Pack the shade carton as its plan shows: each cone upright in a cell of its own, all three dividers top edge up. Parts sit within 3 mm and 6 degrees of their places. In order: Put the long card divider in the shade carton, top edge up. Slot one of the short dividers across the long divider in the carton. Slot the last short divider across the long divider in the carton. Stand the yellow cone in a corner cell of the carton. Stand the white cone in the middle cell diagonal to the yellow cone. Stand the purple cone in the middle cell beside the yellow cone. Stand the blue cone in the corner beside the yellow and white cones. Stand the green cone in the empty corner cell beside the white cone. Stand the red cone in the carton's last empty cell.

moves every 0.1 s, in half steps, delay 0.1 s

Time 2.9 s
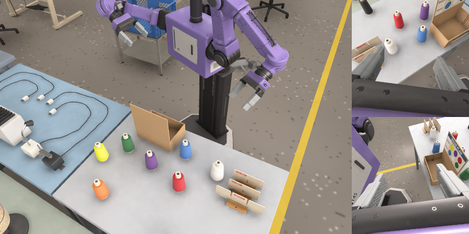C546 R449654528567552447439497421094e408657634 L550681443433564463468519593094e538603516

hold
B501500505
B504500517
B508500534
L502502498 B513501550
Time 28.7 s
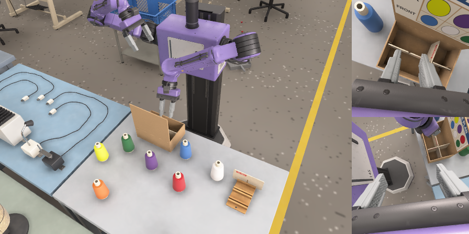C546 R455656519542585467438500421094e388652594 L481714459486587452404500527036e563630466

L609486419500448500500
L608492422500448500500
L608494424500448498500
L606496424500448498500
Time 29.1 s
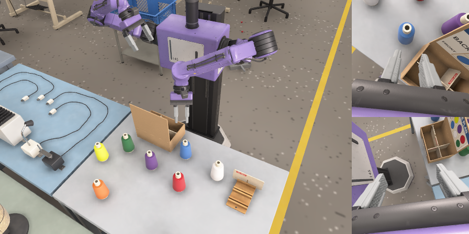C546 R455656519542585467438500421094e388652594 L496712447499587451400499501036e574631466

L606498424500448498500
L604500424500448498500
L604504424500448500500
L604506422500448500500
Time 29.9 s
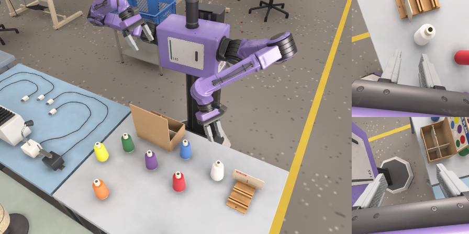C546 R455656519542585467438500421094e388652594 L533713420527588461418499442036e593637468

L590538399500450498500
L582546397498452498500
L570548399498458500500
L552542418498468500500
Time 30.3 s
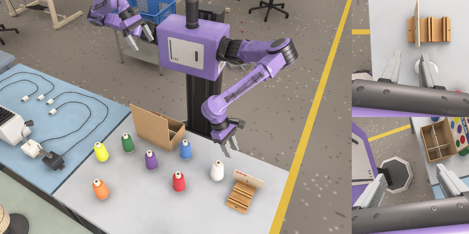C546 R455656519542585467438500421094e388652594 L547719404537588471438500422036e591643464

L533532441498478500500
L518518467
hold
hold
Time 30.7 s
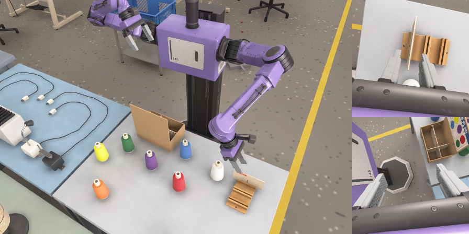C546 R455656519542585467438500421094e388652594 L553724394541588475448500415036e588646461

hold
L500508500
L502518500
L502534498
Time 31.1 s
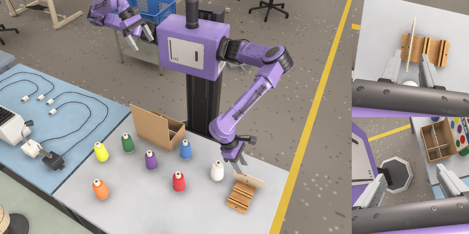C546 R455656519542585467438500421094e388652594 L553726394541588475448500415036e588646461

L504548499
L505550497
L504546499
L502528498
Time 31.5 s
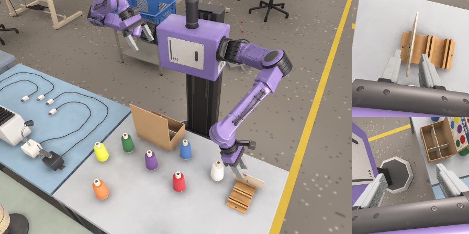C546 R455656519542585467438500421094e388652594 L554733393541588475448500415036e587650459

L502516500
hold
hold
L500500500
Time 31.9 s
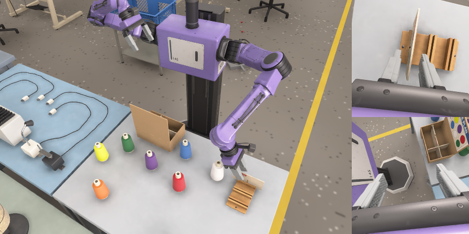C546 R455656519542585467438500421094e388652594 L554735393541588475448500415036e587651459

L500500500500500500464
hold
hold
hold
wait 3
